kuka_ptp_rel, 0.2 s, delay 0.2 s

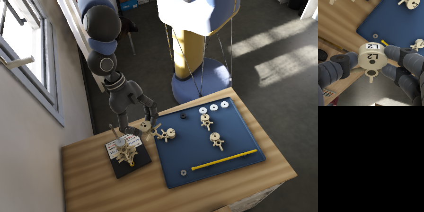R joints 36 126 -46 91 -62 34 -13, 401 -960 309, 35 2 -93, -7 100 0, 35, tips 0 -30 176, 15 28 178, -15 28 178. Torso joints 504. Base. Camera 742 -1154 935, -46 37 -81, 74 67 -11

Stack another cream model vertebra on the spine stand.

PTP_REL {A1 0.70, A2 1.17, A3 -0.95, A4 -2.55, A5 -1.44, A6 -0.88, A7 4.41}
GRIP(20.8)
